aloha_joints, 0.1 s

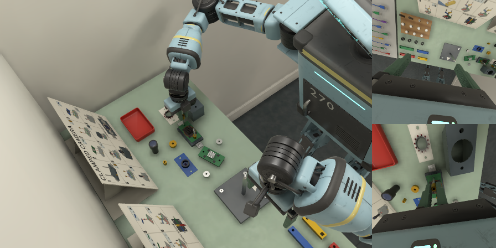R joints 90 75 -92 110 81 -76 -53, 398 -410 95, 0 0 -100, -100 0 0, 13. L joints 115 22 -70 84 98 -115 65, 486 116 405, 0 0 -100, 0 -100 0, 110. Torso joints 488. Base. Camera 761 294 1208, -26 -50 -83, -81 58 -9
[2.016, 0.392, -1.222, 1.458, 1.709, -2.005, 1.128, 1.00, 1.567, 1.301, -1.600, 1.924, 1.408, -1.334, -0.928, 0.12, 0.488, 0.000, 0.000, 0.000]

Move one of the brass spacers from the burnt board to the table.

[2.016, 0.391, -1.223, 1.457, 1.709, -2.005, 1.128, 1.00, 1.597, 1.324, -1.569, 1.926, 1.443, -1.385, -0.957, 0.00, 0.488, 0.000, 0.000, 0.000]
